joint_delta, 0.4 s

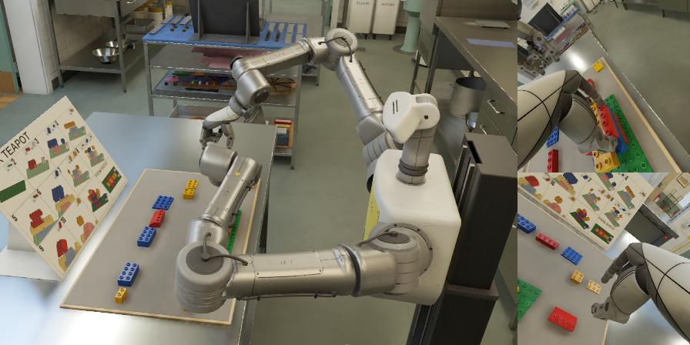R joints 126 79 -113 109 -88 56 -128, 588 -240 1007, 1 0 -100, 100 4 1, 24, tips 14 22 134, 16 79 136, 7 47 80, -11 43 71. L joints 85 45 -62 124 91 -60 11, 499 -58 930, 1 0 -100, -6 100 0, 38, tips 13 -14 134, 17 -88 135, 7 -48 68, -11 -46 60. Torso joints 547. Base. Camera 242 1046 1702, 14 -85 -50, -98 -18 3

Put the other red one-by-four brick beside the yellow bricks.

R500500500500500500500499t500500500i500500500m500500500r500500500 L499500498498496500505485t501482498i501517498m500500500r500500500 B500500500
